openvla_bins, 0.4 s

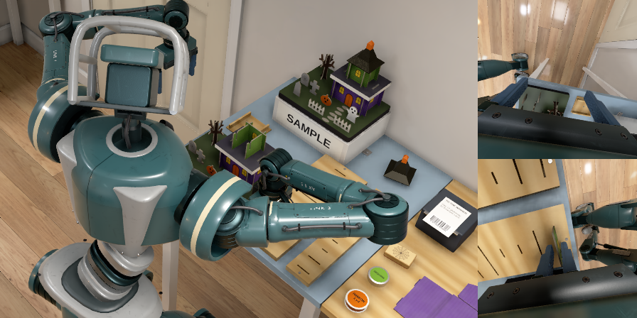R 65 159 1652, -10 70 71, -69 46 -55, 16. L -175 -218 1828, -9 70 71, 69 -47 55, 110. Base. Camera 1320, 9 -70 -71

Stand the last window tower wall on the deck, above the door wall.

127 134 134 128 128 128 36 128 128 128 128 128 128 255 128 128 128
